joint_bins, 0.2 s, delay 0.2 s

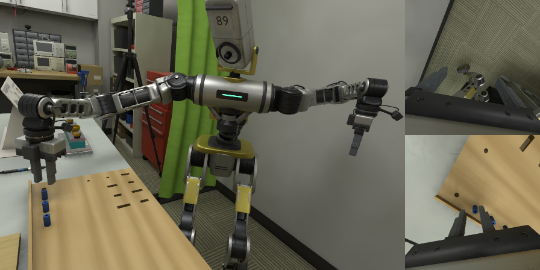R joints 49 59 -33 71 -116 102 -1, 466 -494 75, -1 0 -100, -1 100 0, 30. L joints 80 128 -64 133 -73 99 -112, 170 450 206, 0 0 -100, 87 -50 0, 110. Torso joints 314. Base. Camera 1013 -12 441, -95 -9 -30, -12 99 11

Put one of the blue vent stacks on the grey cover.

129 128 127 127 128 128 128 69 128 128 128 128 128 128 128 255 128 128 128 128
